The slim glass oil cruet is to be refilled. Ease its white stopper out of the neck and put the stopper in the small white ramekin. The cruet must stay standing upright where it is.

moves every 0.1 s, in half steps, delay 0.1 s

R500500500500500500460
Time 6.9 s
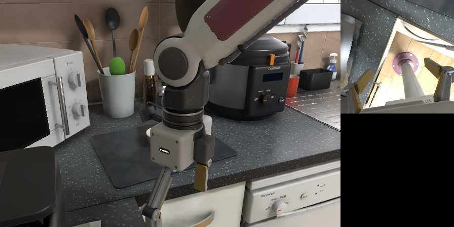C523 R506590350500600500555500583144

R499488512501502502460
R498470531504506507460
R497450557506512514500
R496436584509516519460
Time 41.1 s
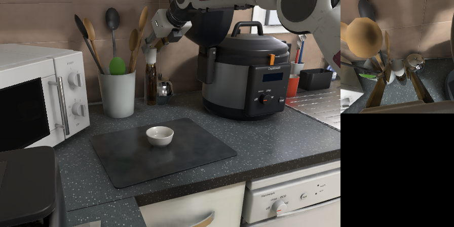C523 R485545491458561567585500553037

hold
hold
hold
hold
R511438499507500506500
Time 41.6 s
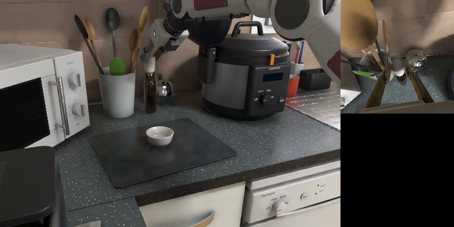C523 R484548491458562567585500553037

R517400498512500508500
R508472500503500503500
R493576502491500494500
R497538503497500497500
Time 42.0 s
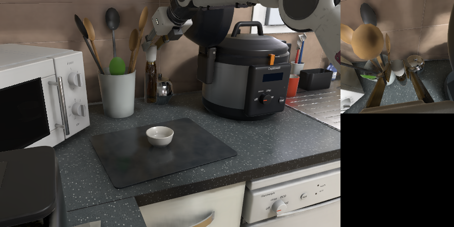C523 R486539491457559568585500553037

R509434498509500505500
R507460498503500503500
R494562500491500495500
R496540501497500497500
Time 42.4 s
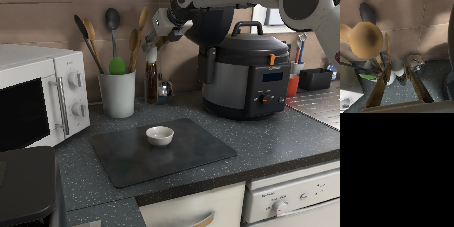C523 R486537491457558569585500553037

R509440498509500505500
R505462497503500503500
R492564500491500495500
R493542502495500496500
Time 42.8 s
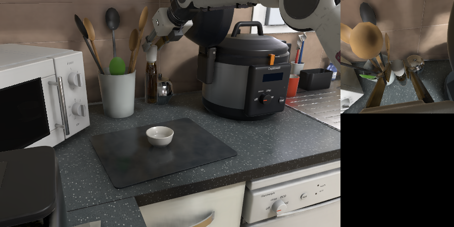C523 R486539491457559569585500553037

R509440498507500504500
R507462498503500503500
R494564500491500495500
R495542503497500497500
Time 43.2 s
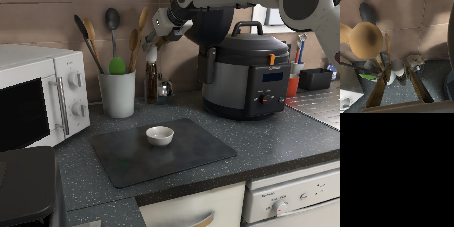C523 R486539491457559568585500553037

R507442498509500505500
R505462495503500503500
R492564500491500495500
R495540503495500496500
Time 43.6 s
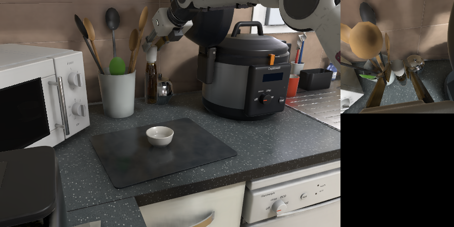C523 R486539491457559569585500553037

R509440498507500504500
R507462498503500503500
R494564500491500495500
R493542502497500497500
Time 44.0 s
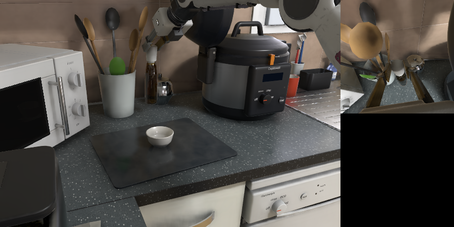C523 R486539491457559568585500553037

R507440498509500505500
R505462497504500501500
R494564500491500495500
R495542503495500496500
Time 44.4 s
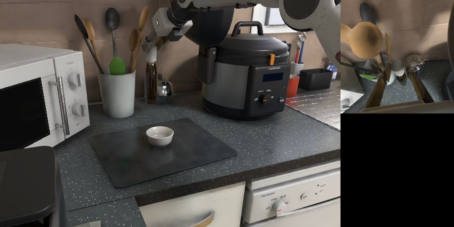C523 R486539491457559569585500553037

R509440498509500505500
R505462495503500503500
R492564500491500495500
R495542503495500496500
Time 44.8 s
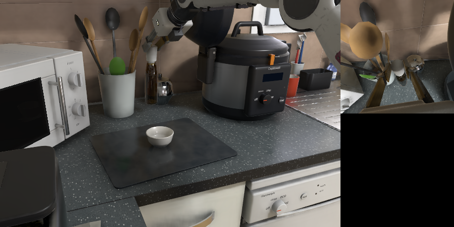C523 R486539491457559569585500553037

R509440498509500505500
R507460498503500503500
R492564500491500495500
R493542502497500497500
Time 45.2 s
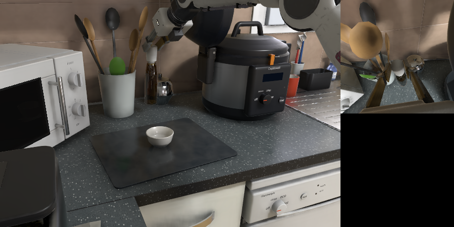C523 R486539491457559568585500553037

R507440498509500505500
R507462496503500503500
R494564500491500495500
R495542503495500496500
